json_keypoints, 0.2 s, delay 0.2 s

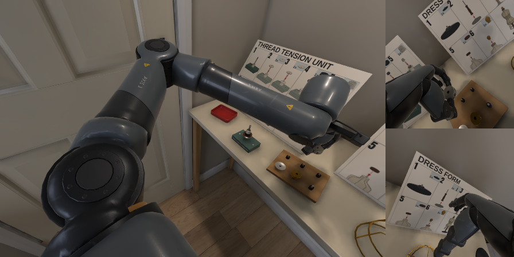R 593 -162 227, 0 0 -100, 88 -48 0, 96, tips 17 -13 122, 29 106 123, 6 107 125, -18 107 121. L 581 67 99, -2 -1 -100, -98 21 1, 14, tips 17 -25 108, 26 -66 109, 6 -45 64, -13 -42 57. Camera 106 62 471, 49 55 -67, 75 -66 0
{"right": {"points": [592.3, -162.4, 346.8, 541.7, -134.0, 226.9, 643.3, -190.0, 226.8], "thumb": [16.8, -12.7, 121.9], "index": [29.1, 106.0, 123.5], "middle": [5.6, 107.0, 124.6], "ring": [-18.0, 106.8, 121.1]}, "left": {"points": [583.0, 67.6, 218.5, 564.5, 70.4, 98.8, 597.5, 63.1, 98.3], "thumb": [16.6, -25.1, 107.6], "index": [25.7, -66.0, 109.2], "middle": [5.6, -44.7, 63.7], "ring": [-13.5, -42.1, 56.9]}}

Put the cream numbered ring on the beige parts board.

{"right": {"points": [592.2, -162.3, 347.0, 541.6, -133.8, 227.1, 643.2, -189.8, 227.0]}, "left": {"points": [589.3, 25.4, 173.4, 578.5, 26.7, 53.4, 597.6, 21.1, 53.3], "thumb": [17.6, -29.1, 106.1], "index": [25.7, -58.9, 106.5], "middle": [5.6, -44.8, 63.7], "ring": [-13.3, -41.3, 57.5]}}
